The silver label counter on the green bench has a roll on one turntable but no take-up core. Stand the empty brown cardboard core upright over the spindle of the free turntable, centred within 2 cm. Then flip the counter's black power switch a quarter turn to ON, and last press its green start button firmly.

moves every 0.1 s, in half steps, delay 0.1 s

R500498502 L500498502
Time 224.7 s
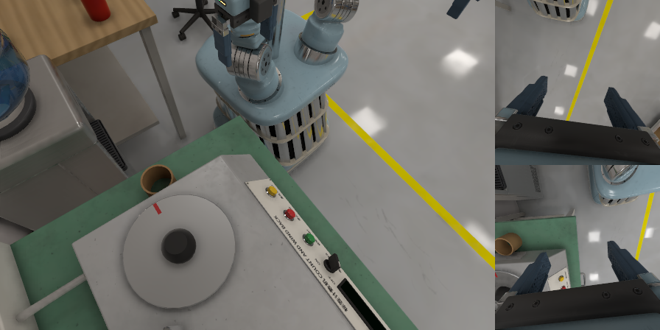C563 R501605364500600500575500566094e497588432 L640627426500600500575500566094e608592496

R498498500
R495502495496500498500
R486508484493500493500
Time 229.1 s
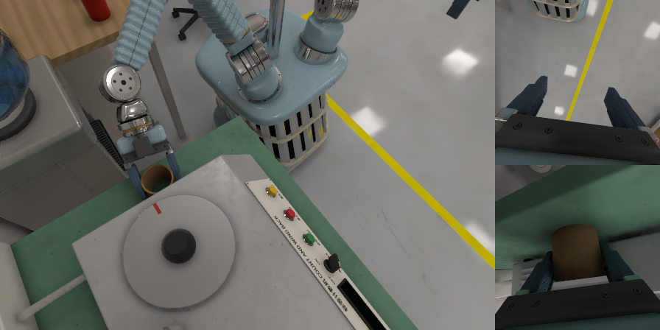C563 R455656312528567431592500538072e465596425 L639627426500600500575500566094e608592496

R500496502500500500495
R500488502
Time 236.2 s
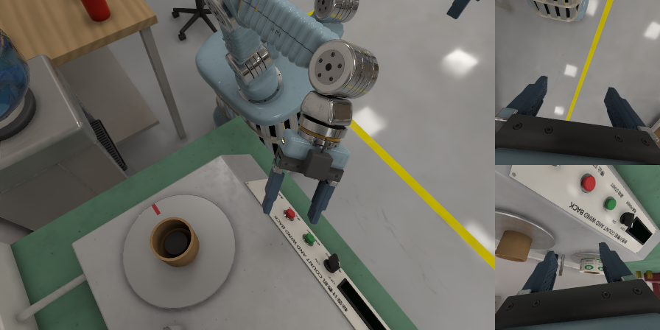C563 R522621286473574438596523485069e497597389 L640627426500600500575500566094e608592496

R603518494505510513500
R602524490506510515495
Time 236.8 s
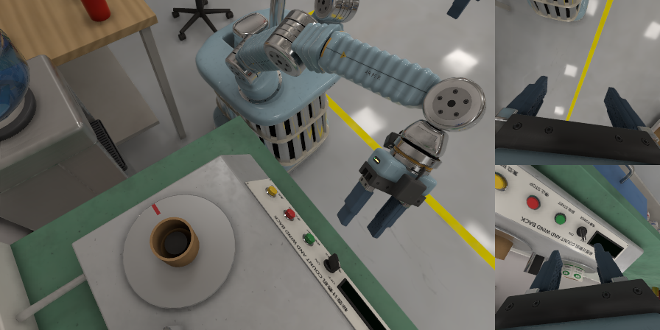C563 R550630283454572447589539477054e528612373 L640627426500600500575500566094e608592496

R482534480505508511500
R483514492502504504495
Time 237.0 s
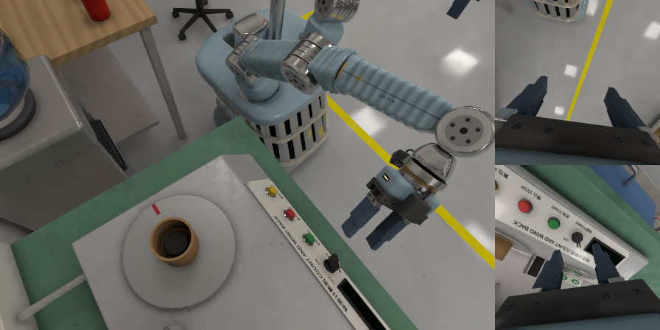C563 R551636279447570452585546473049e536620368 L640627426500600500575500566094e608592496

hold
R498498500500500500495
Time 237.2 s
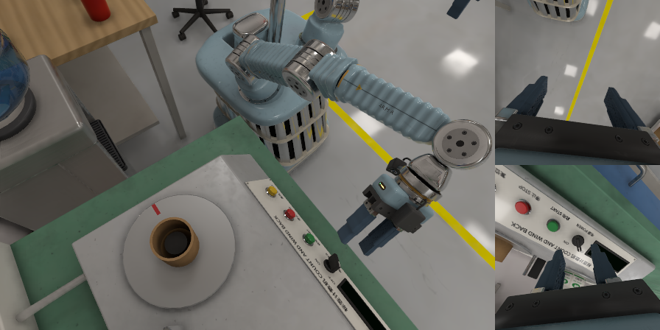C563 R549638278445569453583548472044e536622367 L640627426500600500575500566094e608592496

hold
R500496502500500500495
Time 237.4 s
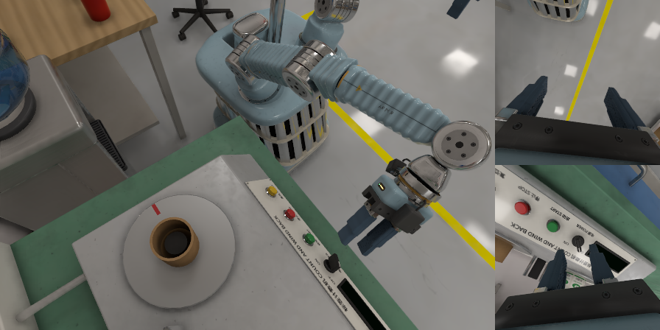C563 R549638278444569453583548472039e536622367 L640627426500600500575500566094e608592496

hold
R500496502500500500494
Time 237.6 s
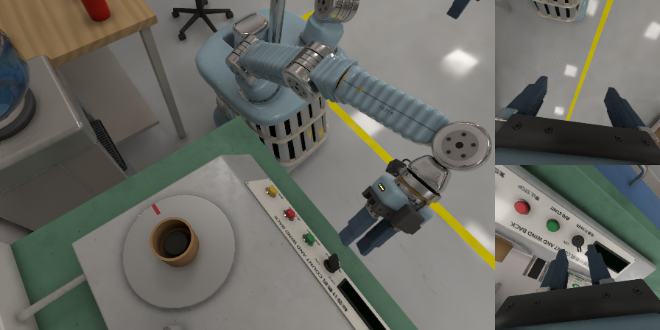C563 R549638278444569453583548472034e536622367 L640627426500600500575500566094e608592496

R498498502
R494502499
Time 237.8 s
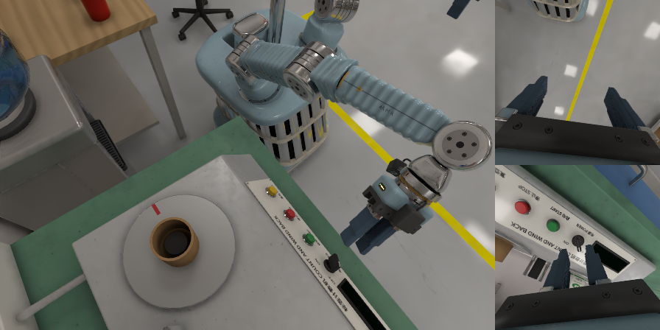C563 R549638278444569453583548472028e536622367 L640627426500600500575500566094e608592496

R491508493498500500500
R484518486
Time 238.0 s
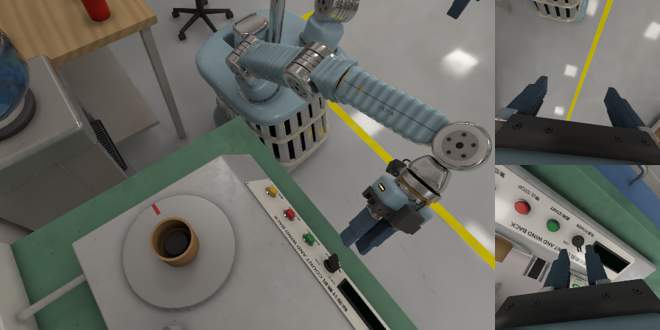C563 R549638278444569453583548472028e536622367 L640627426500600500575500566094e608592496

R476526479498498500500
R472528479498498500500
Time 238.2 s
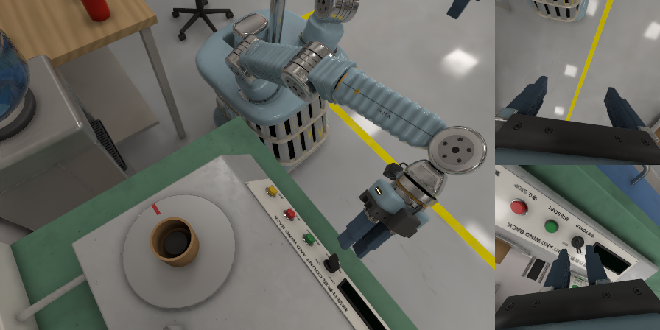C563 R547640276444568453583548472028e535622366 L640627426500600500575500566094e608592496

R478524481
R484516486
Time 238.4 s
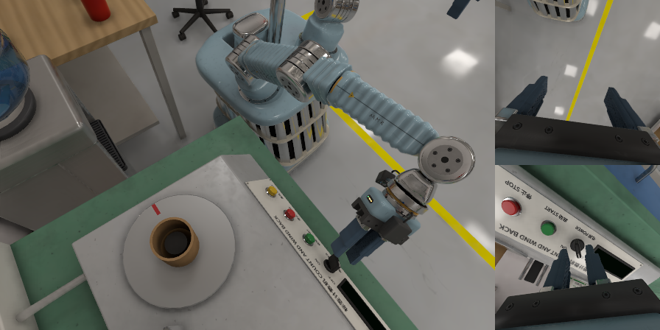C563 R545643274445568452583548472028e532621366 L640627426500600500575500566094e608592496

R487512490
R491508493496502498480
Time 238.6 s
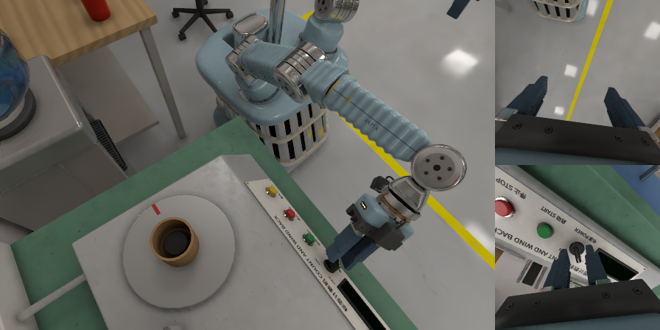C563 R543645272445568452583548472028e531621365 L640627426500600500575500566094e608592496

R496502498495504495500
R498498502487514490500
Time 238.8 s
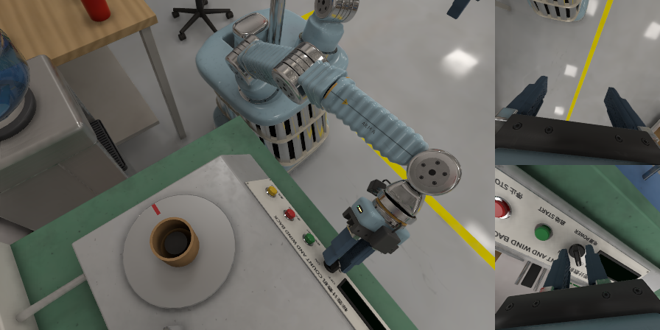C563 R542647271445568452583547471018e530621365 L640627426500600500575500566094e608592496

R500496502478526481500
R502496502465544470500
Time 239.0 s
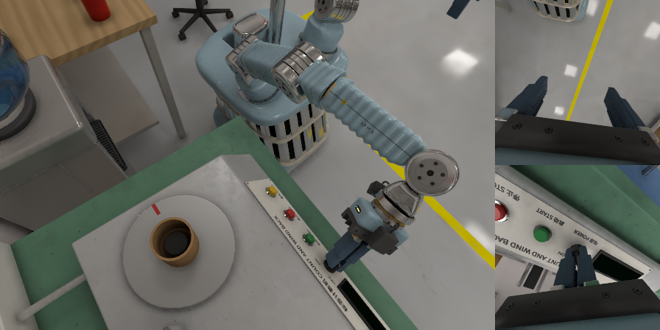C563 R542647271445568452583544467009e530621365 L640627426500600500575500566094e608592496

R500496502453558458500
R500496502443568451497
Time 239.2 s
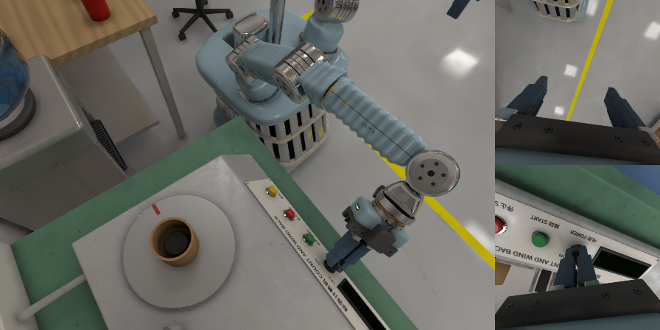C563 R542647271444567452581532451009e530621365 L640627426500600500575500566094e608592496

R500496502442570449504
R502496502442568447500
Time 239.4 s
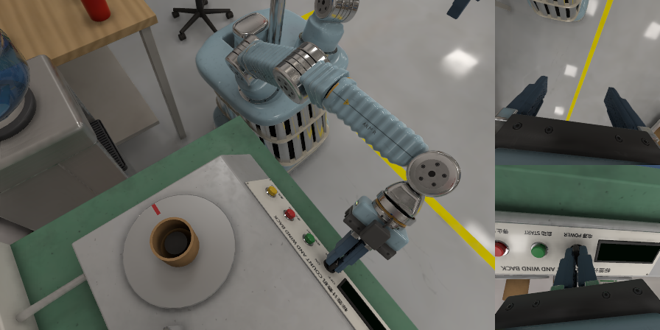C563 R542647271443567452570508429009e531621365 L640627426500600500575500566094e608592496

R502498502444566447500e494500499
R502496502447560454500
